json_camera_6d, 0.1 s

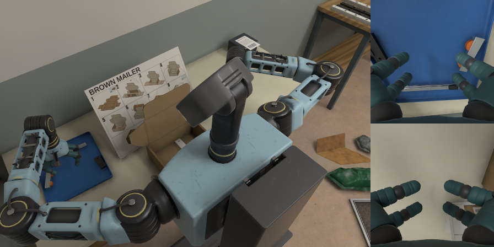R 181 -83 1142, 2 66 76, -79 47 -39, 29, tips 19 -22 109, 19 23 109, -19 23 109, -19 -23 109. L -442 152 1020, 3 66 75, -90 35 -27, 64, tips 19 40 124, 19 -40 123, -19 -40 124, -19 40 124. Base. Camera 1720, -2 -66 -75
{"right": {"position": [0.181, -0.083, 1.142], "rotation": [0.609, 0.592, -0.528, -0.793, 0.470, -0.389], "gripper": 0.029, "thumb": [0.019, -0.022, 0.109], "index": [0.019, 0.023, 0.109], "middle": [-0.019, 0.023, 0.109], "ring": [-0.019, -0.023, 0.109]}, "left": {"position": [-0.442, 0.152, 1.020], "rotation": [0.437, 0.669, -0.602, -0.899, 0.347, -0.267], "gripper": 0.064, "thumb": [0.019, 0.040, 0.124], "index": [0.019, -0.040, 0.123], "middle": [-0.019, -0.040, 0.124], "ring": [-0.019, 0.040, 0.124]}, "base": [0.000, 0.000, 0.000]}

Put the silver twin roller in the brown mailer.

{"right": {"position": [0.181, -0.083, 1.142], "rotation": [0.609, 0.592, -0.528, -0.793, 0.470, -0.389], "gripper": 0.029, "thumb": [0.019, -0.023, 0.109], "index": [0.019, 0.023, 0.109], "middle": [-0.019, 0.023, 0.109], "ring": [-0.019, -0.023, 0.109]}, "left": {"position": [-0.501, 0.173, 1.009], "rotation": [0.397, 0.688, -0.608, -0.917, 0.315, -0.243], "gripper": 0.064, "thumb": [0.019, 0.040, 0.123], "index": [0.019, -0.040, 0.123], "middle": [-0.019, -0.040, 0.123], "ring": [-0.019, 0.040, 0.123]}, "base": [0.000, 0.000, 0.000]}
